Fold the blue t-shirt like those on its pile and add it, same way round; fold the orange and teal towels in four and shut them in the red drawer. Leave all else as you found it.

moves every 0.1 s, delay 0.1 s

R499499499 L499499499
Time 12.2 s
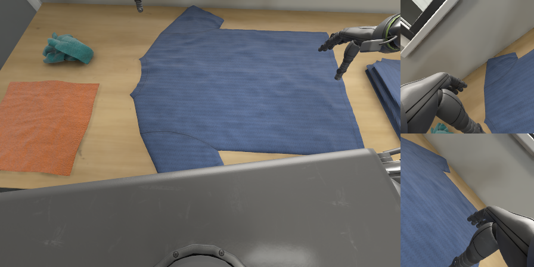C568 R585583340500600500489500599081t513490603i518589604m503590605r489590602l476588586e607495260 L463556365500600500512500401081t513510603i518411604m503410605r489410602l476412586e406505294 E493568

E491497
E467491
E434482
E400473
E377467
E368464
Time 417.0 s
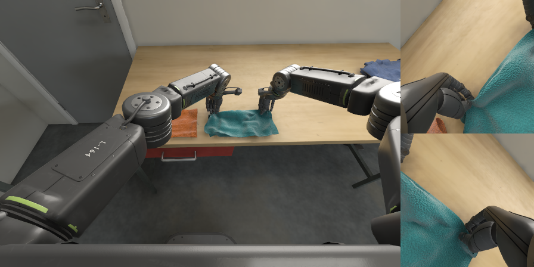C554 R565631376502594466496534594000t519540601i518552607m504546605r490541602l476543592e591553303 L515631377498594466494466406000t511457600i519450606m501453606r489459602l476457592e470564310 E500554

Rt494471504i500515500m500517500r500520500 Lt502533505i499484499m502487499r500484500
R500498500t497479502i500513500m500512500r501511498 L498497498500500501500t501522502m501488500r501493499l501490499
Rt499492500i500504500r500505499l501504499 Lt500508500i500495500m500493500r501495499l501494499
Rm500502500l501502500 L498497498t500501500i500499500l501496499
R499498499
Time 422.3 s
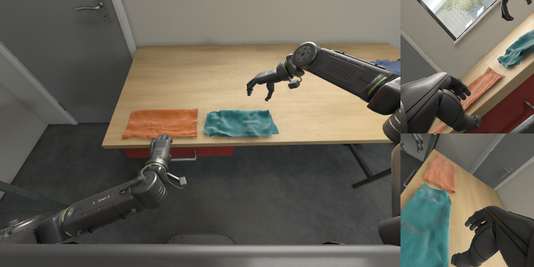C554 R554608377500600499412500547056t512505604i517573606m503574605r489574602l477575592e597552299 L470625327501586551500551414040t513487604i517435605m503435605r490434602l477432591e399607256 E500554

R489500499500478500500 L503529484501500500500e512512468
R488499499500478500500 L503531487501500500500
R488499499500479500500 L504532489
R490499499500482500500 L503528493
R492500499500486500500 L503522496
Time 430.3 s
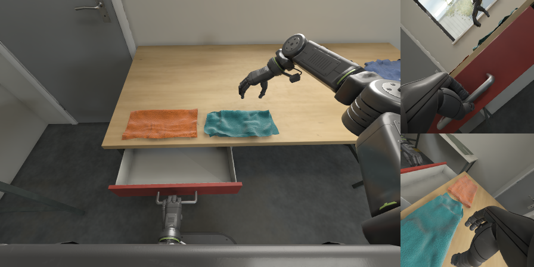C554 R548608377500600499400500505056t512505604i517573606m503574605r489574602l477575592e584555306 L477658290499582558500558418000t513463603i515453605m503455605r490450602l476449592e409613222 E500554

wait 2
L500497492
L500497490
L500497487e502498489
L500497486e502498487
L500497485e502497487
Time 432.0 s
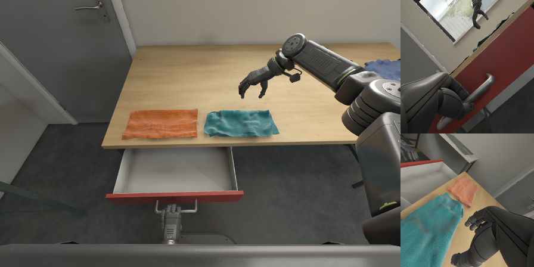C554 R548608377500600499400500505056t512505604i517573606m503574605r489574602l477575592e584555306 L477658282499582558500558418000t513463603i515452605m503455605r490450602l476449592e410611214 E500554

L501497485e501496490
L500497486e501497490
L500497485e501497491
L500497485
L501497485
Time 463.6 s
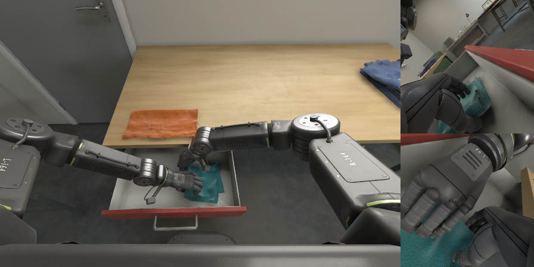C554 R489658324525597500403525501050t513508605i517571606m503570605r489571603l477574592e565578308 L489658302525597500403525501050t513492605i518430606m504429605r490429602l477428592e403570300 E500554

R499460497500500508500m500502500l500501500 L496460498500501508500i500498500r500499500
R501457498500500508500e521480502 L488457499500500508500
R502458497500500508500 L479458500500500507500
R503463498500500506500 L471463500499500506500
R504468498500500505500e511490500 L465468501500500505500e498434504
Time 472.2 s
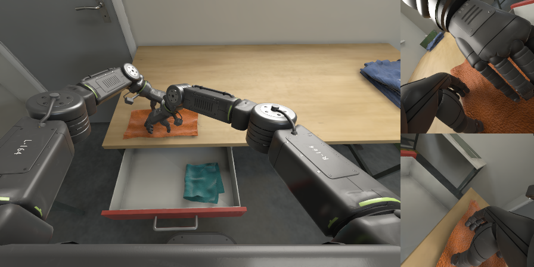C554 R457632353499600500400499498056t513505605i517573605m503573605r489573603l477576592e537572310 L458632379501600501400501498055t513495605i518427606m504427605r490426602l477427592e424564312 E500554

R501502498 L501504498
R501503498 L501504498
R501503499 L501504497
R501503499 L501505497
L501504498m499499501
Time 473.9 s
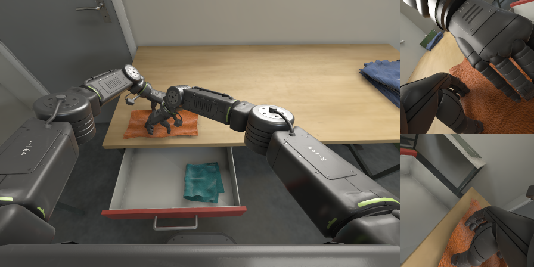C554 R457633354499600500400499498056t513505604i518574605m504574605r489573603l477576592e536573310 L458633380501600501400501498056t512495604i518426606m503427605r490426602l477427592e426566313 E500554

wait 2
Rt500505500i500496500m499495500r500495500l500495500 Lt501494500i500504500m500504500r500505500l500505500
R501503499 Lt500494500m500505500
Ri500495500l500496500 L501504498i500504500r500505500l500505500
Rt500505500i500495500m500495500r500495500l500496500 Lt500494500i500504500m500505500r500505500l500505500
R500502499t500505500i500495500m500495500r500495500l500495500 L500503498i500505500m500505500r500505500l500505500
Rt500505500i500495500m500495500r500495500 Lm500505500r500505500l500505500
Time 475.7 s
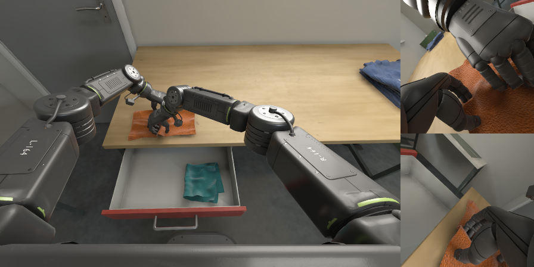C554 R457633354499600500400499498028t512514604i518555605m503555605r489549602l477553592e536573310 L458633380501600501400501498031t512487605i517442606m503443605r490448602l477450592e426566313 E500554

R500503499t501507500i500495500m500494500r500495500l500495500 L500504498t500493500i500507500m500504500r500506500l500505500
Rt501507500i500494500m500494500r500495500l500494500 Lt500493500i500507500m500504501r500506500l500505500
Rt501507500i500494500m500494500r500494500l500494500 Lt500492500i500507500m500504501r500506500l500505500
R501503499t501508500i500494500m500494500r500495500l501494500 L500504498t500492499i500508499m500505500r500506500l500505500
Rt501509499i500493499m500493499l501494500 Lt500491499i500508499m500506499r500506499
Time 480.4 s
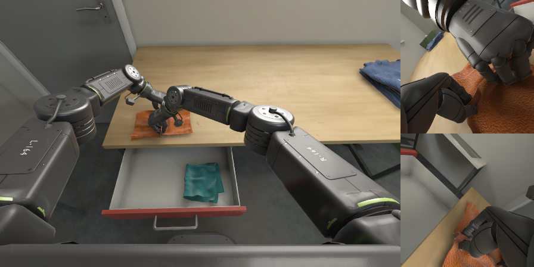C554 R457633354499600500400499498000t511528604i518540605m503540606r489540603l477540592e536573310 L458633380501600501400501498000t515471605i518459605m504460604r490464601l477460592e426566313 E500554

R500488499 L499489497
R500483499500501499500 L499484496500500501500
R501481499 L500481496500500501500
R501484498 L500483496
R501487499 L500487497
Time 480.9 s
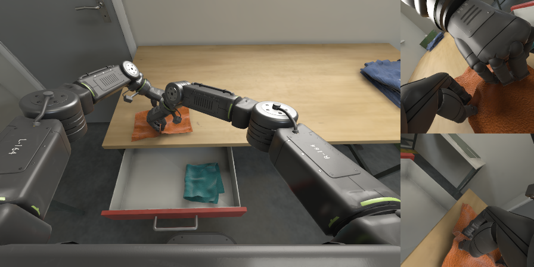C554 R457629353500600500400500499000t511528604i518539605m503541606r489541603l477540592e538571311 L458629378500600500400500498000t515471605i518459605m504460604r490463601l477460592e422563311 E500554

L501492498
L501496498499500500500
hold
hold
hold
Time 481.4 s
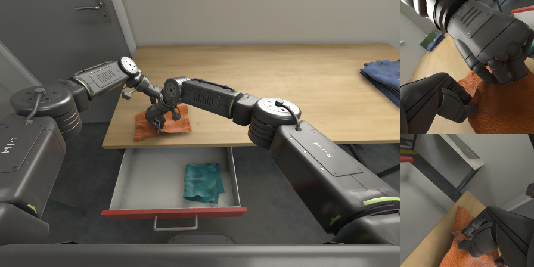C554 R457626353500600500400500499000t511528604i518539605m503541606r489541603l477540592e538569311 L457626378500600499400500498000t515471605i518459605m504460604r490463601l477460592e421561311 E500554

hold
R501493498 L502493498
R501486498 L503485498501501500500
R500475498500501500500 L503474498
R498467497 L503466497501502500500
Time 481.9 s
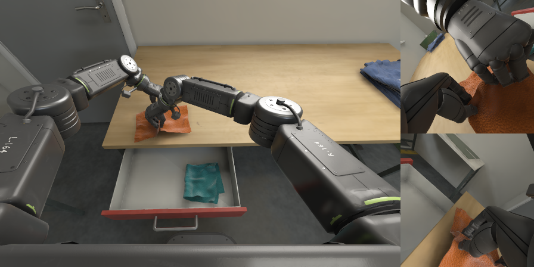C554 R457623353500600500400500499000t511528604i518539605m503541606r489541603l477540592e539569311 L458624378500600499400500499000t515471605i518459605m504460604r490463601l477460592e420560311 E500554

R497461495500502500500 L503461495
R496460494e503477506 L502460494500502501500e491476499
R495460491 L500460491e488474497
R494461488 L497461488500501500500
R493463483500500500500 L494463483
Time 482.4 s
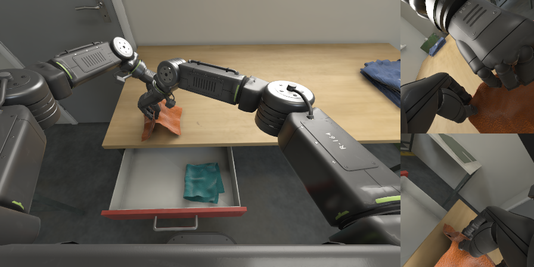C554 R455608352500600500400500501000t511528604i518539605m503541606r489541603l477540592e541560314 L458609377499600500400499501000t515471605i518459605m504460604r490463601l477460592e415551310 E500554

R491466479 L491466478
R488474474 L487474473500500501500
R485482470500500501500 L484482469
R482490467500500503500 L481489467500500502500
R480495465500500504500 L479495466499500503500e471491478
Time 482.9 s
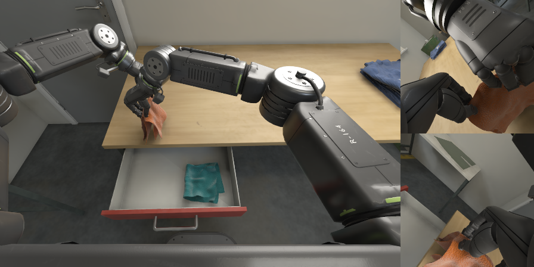C554 R450597343500600500400500501000t511528604i518539605m503541606r489541603l477540592e542553315 L453598368499600501400499501000t515471605i518459605m504460604r490463601l477460592e403543304 E500554

R479498465500500504500 L478498465499500504500
R478499465500500504500 L478499465
R477499466e488497498 L477499466500500503500
R476499466500500503500e484496498 L476499466500501503500
R476499467500500503500 L476499467500501503500
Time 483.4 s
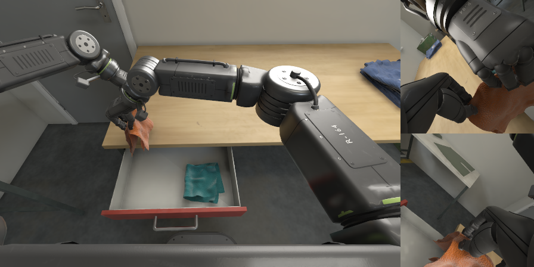C554 R441597330495600500400495501000t511528604i518540605m503541606r489541603l477540592e539553315 L444597355495600501400495501000t515471605i518459605m504460604r490463601l477460592e390540294 E500554

R476499466500500504500 L476500467499500503500
R476499468500500504500 L475499468499500504500
R475500468500500504500 L475500468499500504500
R474502469500500504500 L474501469499500504500
R474505469500500504500 L474504470500500504500
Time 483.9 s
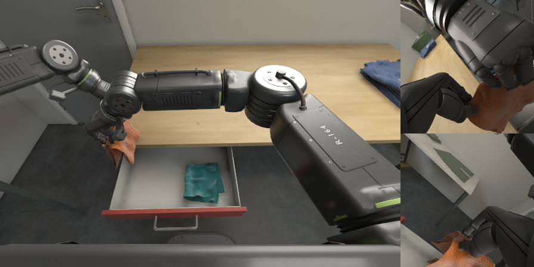C554 R430597317490600500400490502000t511528604i518540605m503541606r489541603l477540592e533552314 L433597342490599501401490501000t515471605i518459605m504460604r490463601l477460592e381540282 E500554

R474509470500499505500e478516492 L474509471500500504500
R475513472500500505500e479521491 L475514473500500505500
R475518475500500505500e479528489 L475518475499500505500e488505477
R476521476500500505500e479533486 L476521476499500505500e491505478
R477524478500500504500e479533484 L477523478500500504500e493505480
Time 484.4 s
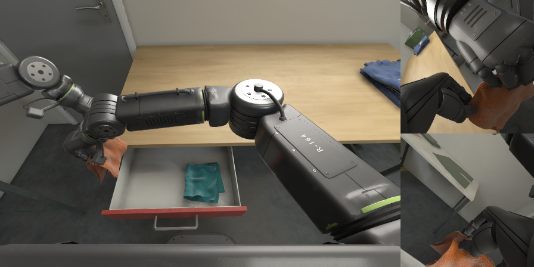C554 R419602307485599500401485501000t511528604i518540605m503541606r489541603l477540592e525557311 L422602332484599501401484501000t515471605i518459605m504460604r490463601l477460592e374542271 E500554

R478525480500500504500e481535482 L478525480500500504500
R481522483500500504500e484531483 L482523483
R486518487e487525485 L486518487500500503500
R492512492 L491511492
L496505496
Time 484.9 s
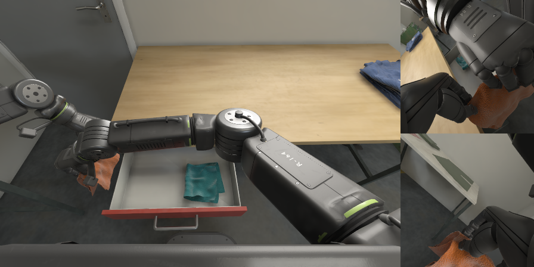C554 R411611300480598500402480501000t511528604i518540605m503541606r489541603l477540592e518570305 L414611325480598500402480501000t515471605i518459605m504460604r490463601l477460592e372545263 E500554

hold
hold
hold
hold
hold
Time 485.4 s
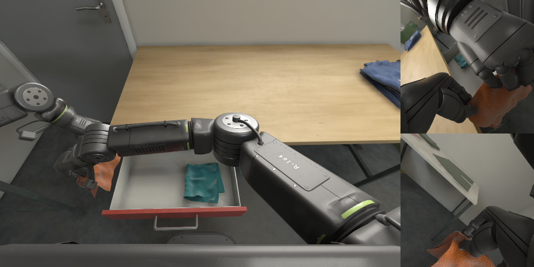C554 R410612300480598500402480501000t511528604i518540605m503541606r489541603l477540592e517572303 L413612325479598500402479501000t515471605i518459605m504460604r490463601l477460592e371545262 E500554

hold
L501499500
hold
hold
hold
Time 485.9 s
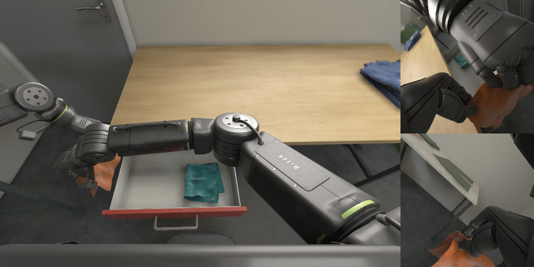C554 R410612300480598500402480501000t511528604i518540605m503541606r489541603l477540592e517572303 L413612325479598500402479501000t515471605i518459605m504460604r490463601l477460592e371545263 E500554

hold
hold
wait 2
R501504499 L501504499
R502509499 L502510499
R502517499501500501500 L502517499
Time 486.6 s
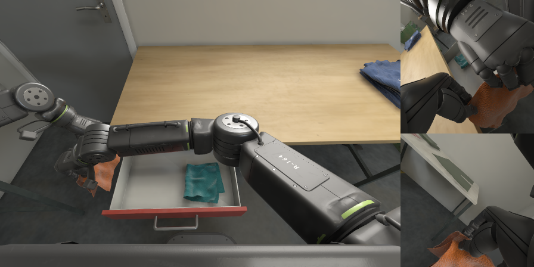C554 R410613300480598500402480501000t511528604i518540605m503541606r489541603l477540592e517573303 L413613325479598501402479501000t515471605i518459605m504460604r490463601l477460592e371545263 E500554

R503523500e502518493 L503523498
R505527500e503525490 L505527498500501500500
R507528500 L507528498
R511527499 L511527499
R515525499e512521494 L515525499
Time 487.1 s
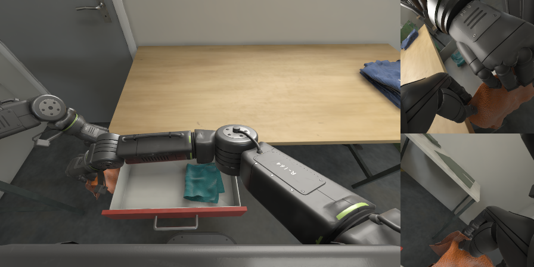C554 R412622300479598500402479501000t511528604i518540605m503541606r489541603l477540592e518579301 L415623325479598500402479501000t515471605i518459605m504460604r490463601l477460592e372547266 E500554

R519523499e517524494 L519523499
R523521499e520523495 L522521498
R524519499 L524519498
R525518498 L525518499
R525518498 L525517499
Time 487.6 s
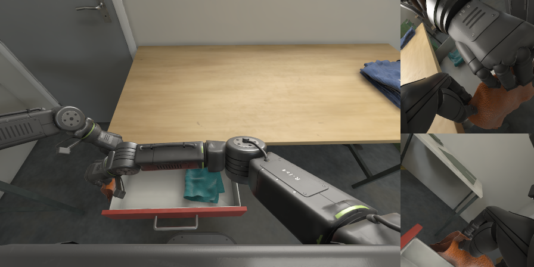C554 R419631300479598501402479501000t511528604i518540605m503541606r489541603l477540592e525588299 L422632325479598500402479502000t515471605i518459605m504460604r490463601l477460592e375549272 E500554

R525519499 L525518499500500500500
R525518499 L525517499
R526518499e523514496 L526517498
R526517499e523517492 L526517498
R526517499e524517492 L526517498
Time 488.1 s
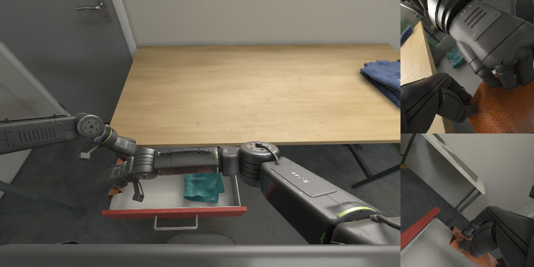C554 R429639300479598501402479501000t511528604i518540605m503541606r489541603l477540592e534593298 L432639325479598500402479502000t515471605i518459605m504460604r490463601l477460592e379551279 E500554

R526516499 L526516499e514507520
R527517499 L526516499e515505521
R526517499 L526516499
R526517499 L526516499
R526517499 L527516499
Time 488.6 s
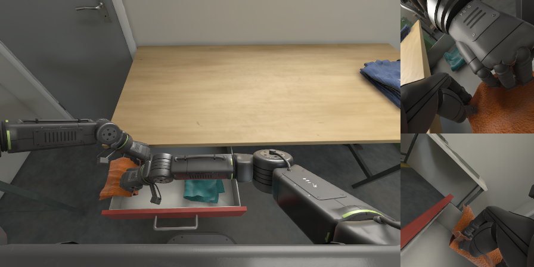C554 R439646300479598501402479501000t511528604i518540605m503541606r489541603l477540592e544598296 L442646325479598500402479502000t515471605i518459605m504460604r490463601l477460592e384554287 E500554

R526517499 L526517498
R526517499 L526517498
R526516499 L526516499
R527515499 L527514499
R528513499 L529513499
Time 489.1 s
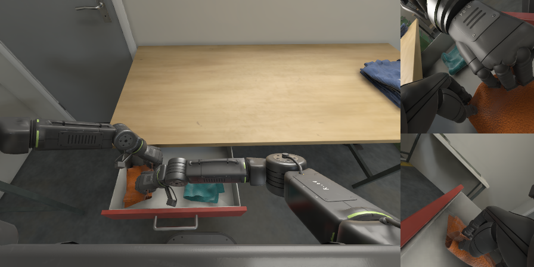C554 R449653300479598501402479501000t511528604i518540605m503541606r489541603l477540592e553600294 L452653324479598500402479502000t515471605i518459605m504460604r490463601l477460592e391558294 E500554

R529512499 L529511499500500501500
R529511499500500501500 L530511498e524507518
R530510499 L530509499
R529508499 L530508499501500501500
R526506499500500501500 L526506499
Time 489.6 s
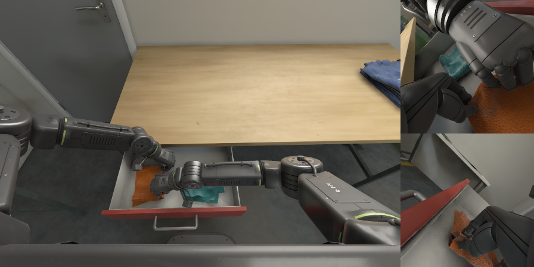C554 R460658299478598501402478501000t511528604i518540605m503541606r489541603l477540592e563601292 L463658324478598500402478502000t515471605i518459605m504460604r490463601l477460592e399561301 E500554

R520504499 L521504498
R513503499 L513502498
R507501499
hold
hold
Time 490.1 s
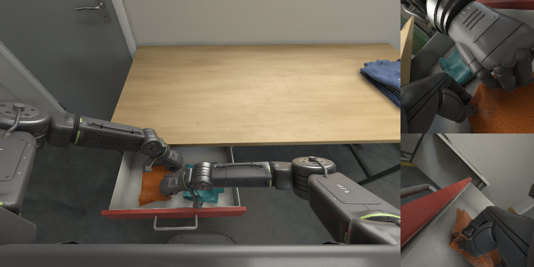C554 R466659299477597501403477501000t511528604i518540605m503541606r489541603l477540592e569600291 L470659324477597500403477502000t515471605i518459605m504460604r490463601l477460592e405563304 E500554

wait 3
R500500499
R499500500
L500500500
hold
hold
L500499499
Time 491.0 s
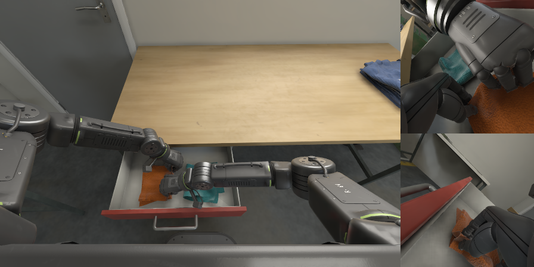C554 R466659300477597501403477501000t511528604i518540605m503541606r489541603l477540592e569600291 L469659324477597501403477502000t515471605i518459605m504460604r490463601l477460592e405563304 E500554

hold
Rt507537481i497481490 Lt503464481
Rt505527488i499491495m501496496r500504500l498506501 Lt501474488i498512494m500501498r499495500l498495501
R501499498t503504498i500510501m500513501r499514501l497518502 L501499499t499497498i500492500m499486501r499484502l497484502
Rt502486500i500523501m500524500r499524500l499523500 Lt498515500i499479500m499477501r498471502l499475500
Rt501481500i497524500m500518499r500517499l501521499 Lt498519500i498477500m500481500r500479501l501481499
R501499499i498519499m500512498r502509498l502512498 L501498499t498519500i498481499m500485499r501490499l501490499
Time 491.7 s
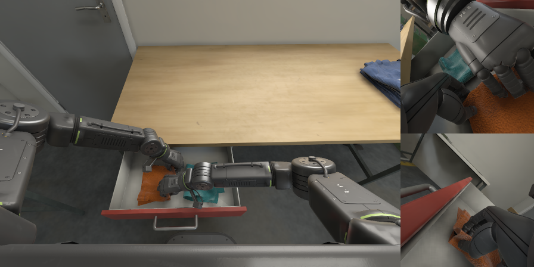C554 R466659299477597501403477501018t513524604i519554606m503557607r488558604l475558593e569600291 L469659324477597501403477502018t513476604i518446606m503443606r488442604l475441593e405563304 E500554

Rt500492500i498508499m500506499r502505499l502506499 Lt499508500i499492500m500494500r501495498l501494499
R501499499t500499500i499502500m500503500 L501498499500499500500t500501500i500498500
R501498499r500503500
Lr500499500
Li500501500
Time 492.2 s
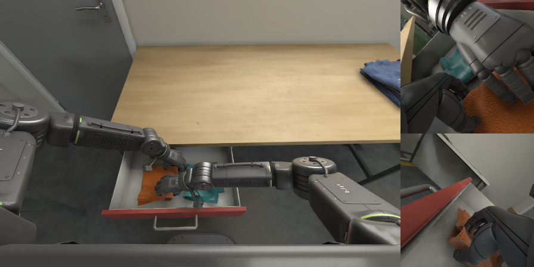C554 R467659299477597501403477501040t513513604i517566605m504566605r490566602l477567592e569600291 L470659324477597500403477501041t513487604i518434605m503434605r489434602l477432592e405563304 E500554

R501499499 L501499500
hold
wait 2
R501491499500500499500 L501491498500500499500
R501482499500500498500 L501481498500500498500
R501468500500500496500 L501468498500500497500e488482496
